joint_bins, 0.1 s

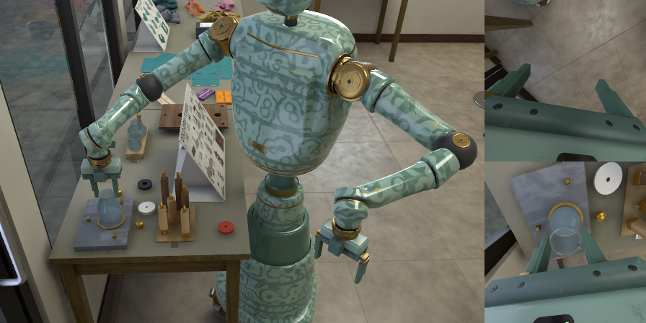R joints 56 32 -55 64 90 -106 11, 541 -294 137, -1 -1 -100, -73 69 0, 49. L joints 21 79 -41 115 98 -89 59, 331 421 174, 0 0 -100, 0 100 0, 110. Torso joints 450. Base. Camera 1098 742 1051, -62 -53 -58, -66 75 3

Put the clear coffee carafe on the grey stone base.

128 127 128 127 127 129 127 91 128 128 128 128 128 128 128 255 128 128 128 128
